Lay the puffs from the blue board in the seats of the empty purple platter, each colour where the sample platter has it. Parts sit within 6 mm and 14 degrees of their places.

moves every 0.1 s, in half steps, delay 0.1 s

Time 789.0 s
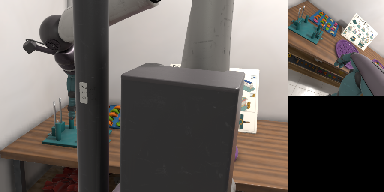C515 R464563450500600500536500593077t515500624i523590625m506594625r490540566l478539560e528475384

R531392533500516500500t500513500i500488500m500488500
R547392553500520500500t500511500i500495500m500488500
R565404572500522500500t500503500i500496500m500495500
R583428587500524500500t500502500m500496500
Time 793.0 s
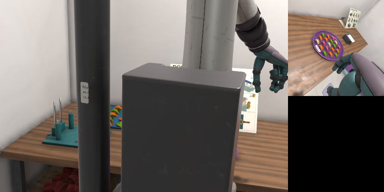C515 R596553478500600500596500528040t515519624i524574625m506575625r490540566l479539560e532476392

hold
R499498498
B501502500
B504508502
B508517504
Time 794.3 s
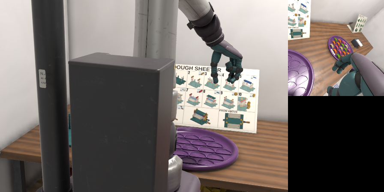C515 R567553505500600500595500532040t515519624i524574625m506575625r490540566l479539560e506476416

B529566514
B529566513
B529566513
B529564513
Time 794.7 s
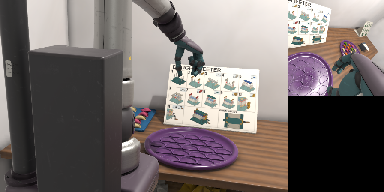C515 R540553528500600500593500536040t515519624i524574625m506575625r490540566l479539560e483476436

B527561512
B525556511
B522551510
B520544510
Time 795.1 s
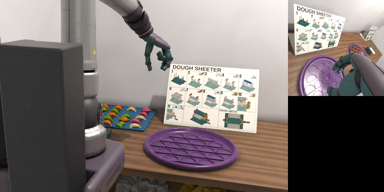C515 R514553548500600500592500539040t515519624i524574625m506575625r490540566l479539560e461476454

B517537508
B514530506
B510522504
B505513503
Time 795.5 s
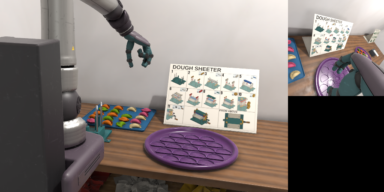C515 R498553560500600500591500541040t515519624i524574625m506575625r490540566l479539560e446476465

hold
hold
hold
hold
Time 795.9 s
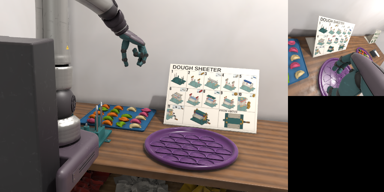C515 R494553562500600500591500542040t515519624i524574625m506575625r490540566l479539560e443476467

hold
hold
hold
R503506508500498500500
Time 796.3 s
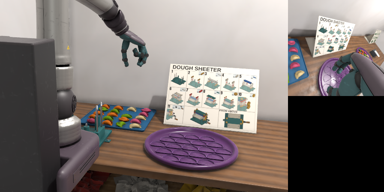C515 R494553563500600500591500542040t515519624i524574625m506575625r490540566l479539560e443476468

R503516520500494500500
R504528535500486500500
R506538545503476501500
R506546551503468501500
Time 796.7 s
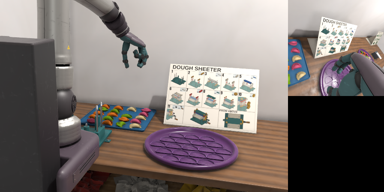C515 R495555566500600499589500546040t515519624i524574625m506575625r490540566l479539560e443476470

R507552553502460499500
R506554551502456499500
R507554547500452500500
R504552541500452500500
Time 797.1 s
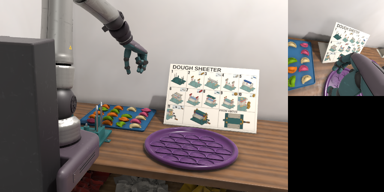C515 R495564575500600500578500563040t515519624i524574625m506575625r490540566l479539560e445478478

R504548535502452499500
R505546530502452499500
R503546526503452501500
R504544522500452500500
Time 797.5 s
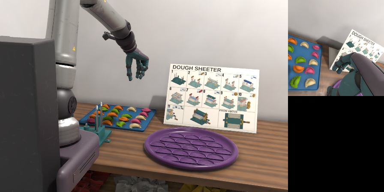C515 R496571581500600499558500581040t515519624i524574625m506575625r490540566l479539560e450480483

R503544520502452499500
R502542518502450499500
R503542514503450501500
R502540512501450502500
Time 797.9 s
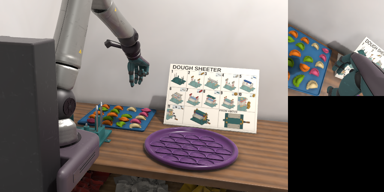C515 R496579584500600499535500594040t515519624i524574625m506575625r490540566l479539560e459482486

R502538510501452502500
R502538510502452499500
R501536508502452499500
R502532506502456499500
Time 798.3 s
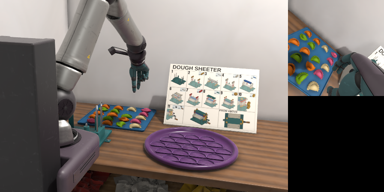C515 R497585586500600500510500599040t515519624i524574625m506575625r490540566l479539560e473486487

R501530504503460501500
R501528504503468501500
R501526502501476502500
R500518500500486500500
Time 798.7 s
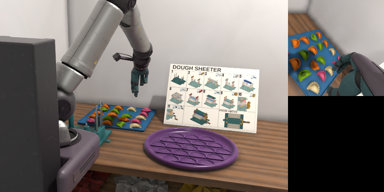C515 R497590587500600500489500599040t515519624i524574625m506575625r490540566l479539560e484491487

R500510500
hold
hold
hold
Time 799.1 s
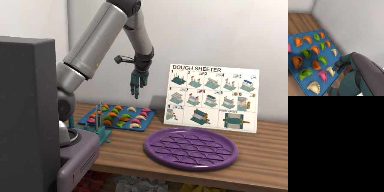C515 R497592587500600500485500599040t515519624i524574625m506575625r490540566l479539560e488494487

hold
R499506498e502510499
R499520498e502524499
R499540498e502542499
R499556498e503556501
R499570498e506564504
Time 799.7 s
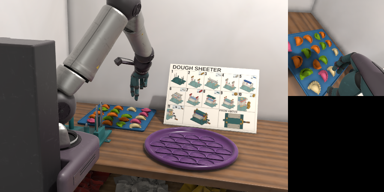C515 R497595587500600500485500599040t515519624i524574625m506575625r490540566l479539560e488496487

R499568498e506564504
R499564498e503560503
R499556498e501558502
R499556496e500556500
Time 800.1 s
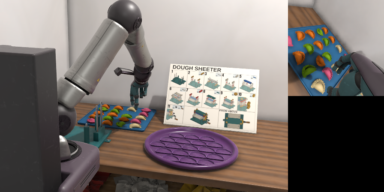C515 R497605588500600500485500599040t515519624i524574625m506575625r490540566l479539560e489506488

R499554498e500556500
R499552498e498556501
R499550498e497556499
R499542498e494552496
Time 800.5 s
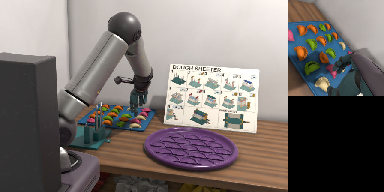C515 R497614587500600500485500599040t515519624i524574625m506575625r490540566l479539560e489515488

Re495538498
R499512498
hold
hold
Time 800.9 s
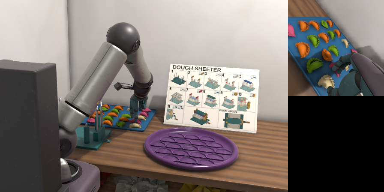C515 R497619587500600500485500599040t515519624i524574625m506575625r490540566l479539560e488521487

hold
R501522497
R500540496
R500548496
R501540497
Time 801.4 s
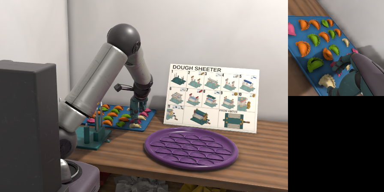C515 R497622587500600500485500599040t515519624i524574625m506575625r490540566l479539560e489522488

hold
R499510498
hold
hold
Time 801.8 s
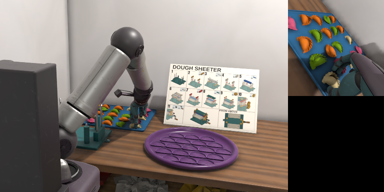C515 R497627587500600500485500599040t515519624i524574625m506574625r490540566l479539560e491525489

R499500498
hold
Rt500505500i500496500m500495500
hold
Rt500505500i500496500m500495500
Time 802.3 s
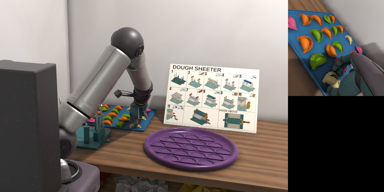C515 R497627587500600500485500599039t515520624i524573625m506574625r490540566l479539560e491525489

Rt500504500i500496500m500495500
Rt500504500i500498500m500495500
Rt500499500i500501500m500495500
Rt500504499i500499500m500499499
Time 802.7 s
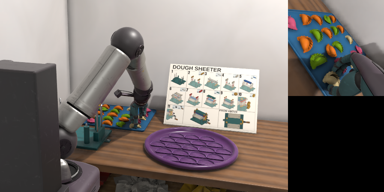C515 R497627587500600500485500599030t515523625i524569625m506567626r490540566l479539560e491525489

Rt500506499i500498500m500499499r500500497l500500498
R499498498i500497500m500499499
R499484498m500498499r500500497l501500497
R501468497i499497499m500497499r500500497
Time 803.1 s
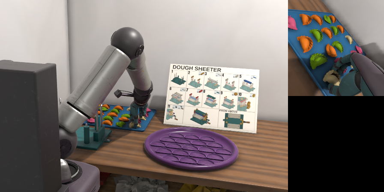C515 R497627587500600500485500599026t515526624i524569626m506566625r490540564l478539558e491525489

R505446490500502500500r500501498l500501498
R510430475500504500500
R526426443500510500500i500499500
R540434411500514500500r500500499
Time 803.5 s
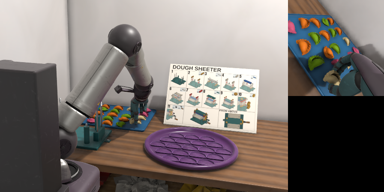C515 R498621586500600500485500599025t515526624i523567625m506565625r490541561l479540556e489522486

R553454384500516500500
R560472369500518500500
R563488364500518500500
R564494361500518500500
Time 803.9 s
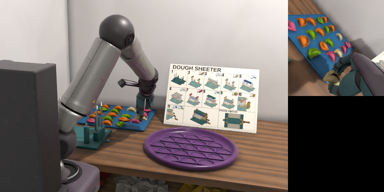C515 R505612571500600500493500600025t515526624i523567625m506565625r490541561l478540555e484515473

R564498361498518501500
R564498361498518501500
R564500361498518501500
R564500361500518500500
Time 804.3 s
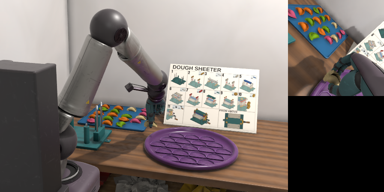C515 R515612550500600500503500600025t515526624i523567625m506565625r490541561l478540555e479511459

R564506361500518500500t500504499m500499500
R563510364500518500500
R555524377498518501500
R547534395500516500500m500498500e499502475
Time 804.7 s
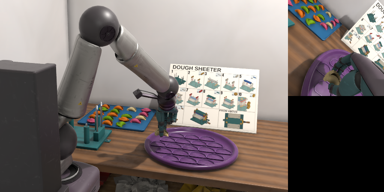C515 R525612528500600500513500599024t515527624i523567625m506565625r490541561l478540555e475510449

R532544426t500503500i500498500
R521546454500506500500
R511534477
hold
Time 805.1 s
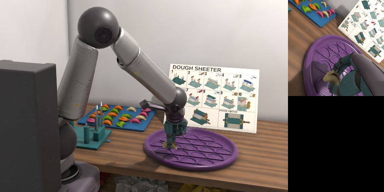C515 R531618514500600501520499598024t515527624i524567625m506565625r490541561l478540555e476510444

Rt500505499i500498499m500497499
R499502498
hold
hold
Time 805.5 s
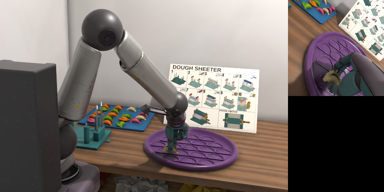C515 R532621513500600500520500598023t515527624i524566625m506564625r490541561l478540555e478511444

hold
R497504497499506498500
R494510496499512498500
R494518496
R497524497500508500500
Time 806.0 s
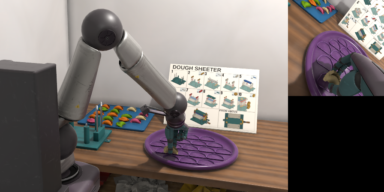C515 R531621513500600500523500597023t515527624i524566625m506564625r490541561l478540555e478511444

R497526499
R499524498
R499518498
hold
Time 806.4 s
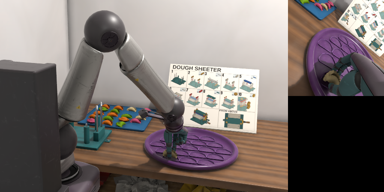C515 R531625513500600500526500597023t515527624i524566625m506564625r490541561l478540555e480512443

hold
R498500501
hold
hold
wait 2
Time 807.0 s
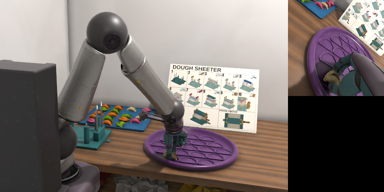C515 R531626513500600500526500597023t515528624i524566625m506564625r490541561l478540555e481513443

hold
R498502501
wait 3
Rt500502499i500499500m500499500
Rt501500500i500500501m500499500
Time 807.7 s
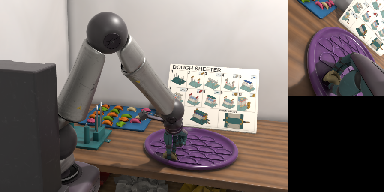C515 R531627513500600500526500597023t515528624i524566625m506564625r490541561l478540555e481513443

Rt500498500i500502500m500502500
Rt500496500i500505500m500504500
Rt500492500i500510500m500510500r500500501l500500501
Ri500512500m500509500r500500502l500499502
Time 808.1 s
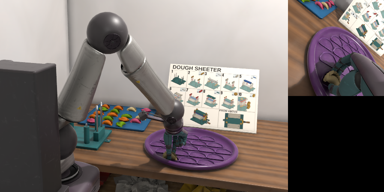C515 R531627513500600500526500597026t515525624i524566625m506566625r490541561l478540555e481513443

Rt500496500i500513501m500509501r500499503l501499503
Ri500506501m500506501r500499503
R500492500i500498500m500502500l500500502
R500478500m500499500r500500502
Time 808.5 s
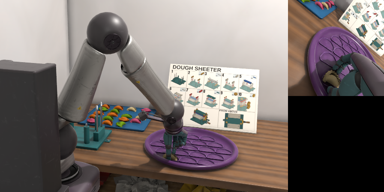C515 R531627513500600500526500597043t515519624i523577625m506576625r491540564l479539558e481513443

R498458507i500497500l500500501
R491438516
R481430541500502500500
R463434573500504500500
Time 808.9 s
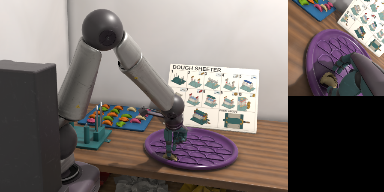C515 R531622513500600500526500597041t514519624i523574625m506575625r491540566l479539559e477511444

R448448602500506500500
R436466622500506500500
R430482628500506500500
R424492628500506500500
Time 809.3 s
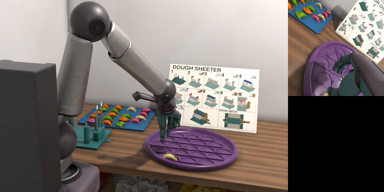C515 R524613527500600500528500596041t514519624i523574625m506575625r491540566l479539559e469507452

R419496628500506500500
R414498625500506500500
R409498623502506499500
R406498620502506499500
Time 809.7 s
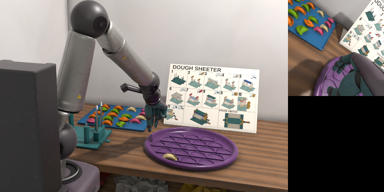C515 R513612547500600499531501595041t514519624i523574625m506575625r491540566l479539559e467506462

R402498617502508499500
R397498613
R393498610502506499500
R390498607502506499500
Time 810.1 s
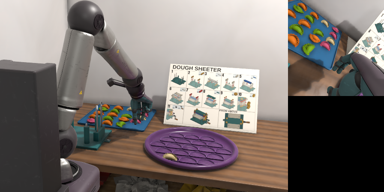C515 R499612565500600499535501594041t514519624i523574625m506575625r491540566l479539559e462507475

R387500604502508499500
R384502600
R386512591500506500500
R395520579500506500500
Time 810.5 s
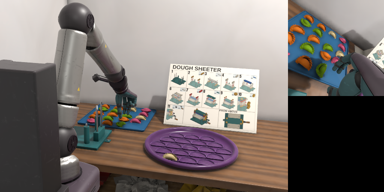C515 R482613582500600500538500592041t514519624i523574625m506575625r491540566l479539559e453509487

R416530561
R442538540
R467534521
hold
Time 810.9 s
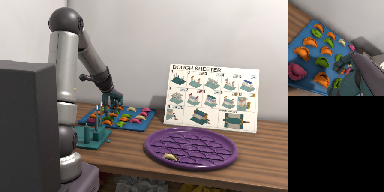C515 R467617593500600499541501591041t514519624i523574625m506575625r491540566l479539559e444512497

R494510502
hold
hold
hold
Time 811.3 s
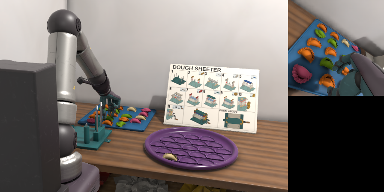C515 R465620594500600499541500591041t514519624i523574625m506575625r491540566l479539559e442514499

hold
hold
R503498497
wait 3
R501498497
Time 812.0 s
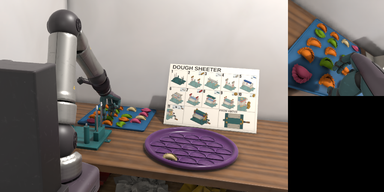C515 R466620594500600500541500591041t514519624i523574625m506575625r491540566l479539559e442514499

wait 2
R501518497
R500536496
R500544496501500502500
R501538497
R503522497
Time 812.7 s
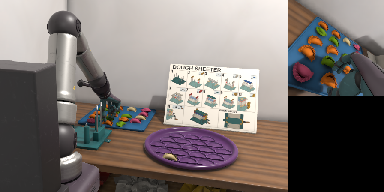C515 R466624594500600499541500591041t514519624i523574625m506575625r491540566l479539559e442515502

hold
hold
R501500497
hold
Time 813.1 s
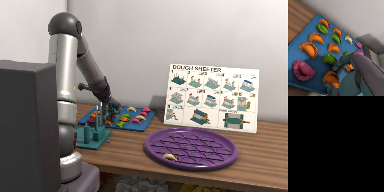C515 R466627594500600500541500591041t514519624i523574625m506575625r491540566l479539559e442516503

hold
Rt501505500i500496500m500495500
hold
Ri500496500m500495500
Rt500504500i500496500m500495500
Ri500495500m500495500
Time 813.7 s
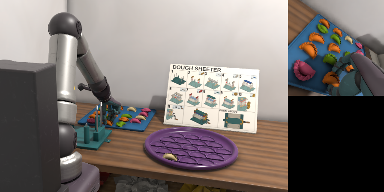C515 R466627594500600500541500591032t515523624i523570625m506570625r491540566l479539559e442516503

Rt500499500i501500500m500495500
Rt500503499i500499499m500499499
Rt500505499r499500498l500500498
R501492497t500507499i500498500m500499499r500500497
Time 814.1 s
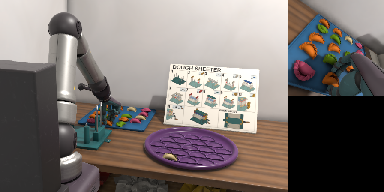C515 R466627594500600500541500591030t515523624i524569625m506566626r491540566l479539559e442516503

R501478497t500505499r500500497l501500497
R504458494r500501498
R512436487i499497499m500497499r500501498l500501498
R531428467502498499500
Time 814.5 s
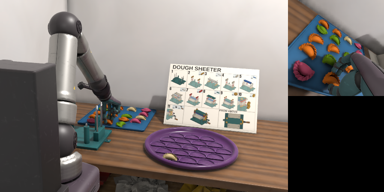C515 R466624594500600500541500591028t515525624i524569626m506567625r490540562l479539557e442515502

R557430441500496500500
R581446415500494500500
R597464400500492500500
R604480394500492500500
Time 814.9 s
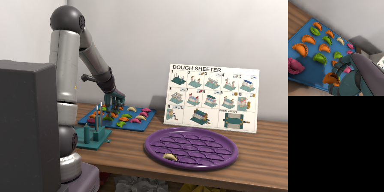C515 R473614587500600500539500592027t515525624i523568625m506566625r490541561l478540555e447510491

R605492391500492500500
R607496390500492500500
R606498388500492500500
R608498388500492500500
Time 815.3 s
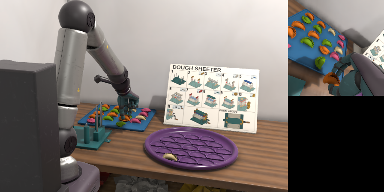C515 R488612570500600500535500594027t515525624i523568625m506566625r490541561l478540555e457506478

R608498388500492500500
R610498387499492498500e532500437
R610498387499492498500e528502443
R608498388500492500500e528504449
